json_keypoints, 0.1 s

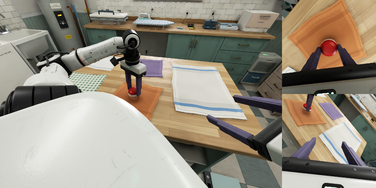R 444 111 1096, 29 79 -55, 92 -7 39, 95. L 323 471 961, 0 0 -100, -23 97 0, 61. Camera 114 70 1361, 39 61 -69, 84 -53 0
{"right": {"points": [409.1, 16.8, 1161.6, 390.7, 115.2, 1074.0, 496.4, 107.4, 1118.4]}, "left": {"points": [323.3, 471.6, 1080.8, 314.2, 510.8, 960.7, 332.4, 431.9, 960.9]}}

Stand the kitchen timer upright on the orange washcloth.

{"right": {"points": [409.0, 16.7, 1161.6, 390.7, 115.1, 1074.0, 496.3, 107.3, 1118.4]}, "left": {"points": [323.3, 471.7, 1079.9, 309.7, 529.8, 959.7, 336.8, 412.9, 960.1]}}
